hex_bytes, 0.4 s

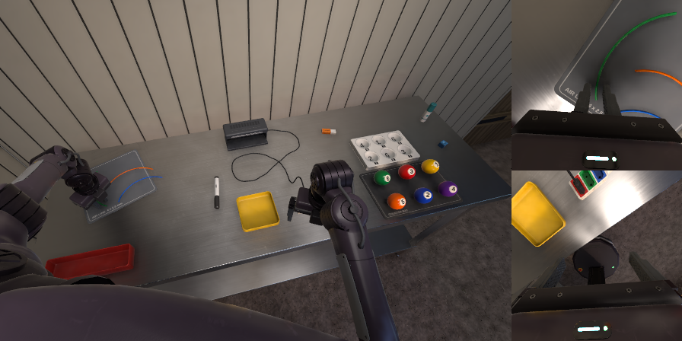R 154 621 284, 0 100 0, 96 0 -28, 110. L -550 779 429, -19 98 8, 39 1 92, 20. Base. Camera 797, 0 81 59, 100 0 0

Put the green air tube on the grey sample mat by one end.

8008008008008008000008387FE70080080080096F800800800
